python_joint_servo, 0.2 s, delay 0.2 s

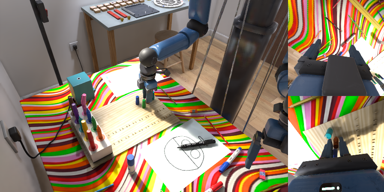R joints 7 -15 107 0 -92 18, 336 -248 38, 0 0 -100, 43 90 0, 23. L joints 7 6 119 -3 -105 7, 507 281 233, 34 9 -94, 26 -97 0, 94. Torso joints 736. Base. Camera 905 205 711, -57 -47 -67, -64 77 0
right.servo_j([0.126, -0.267, 1.862, 0.001, -1.600, 0.317])
right.gripper.move(0.023)
left.servo_j([0.129, 0.099, 2.078, -0.047, -1.825, 0.115])
left.gripper.move(0.094)
torso.move(0.736)
base.move(0.000, 0.000, 0.000)

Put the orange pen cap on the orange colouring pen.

right.servo_j([0.126, -0.265, 1.862, 0.001, -1.602, 0.317])
right.gripper.move(0.012)
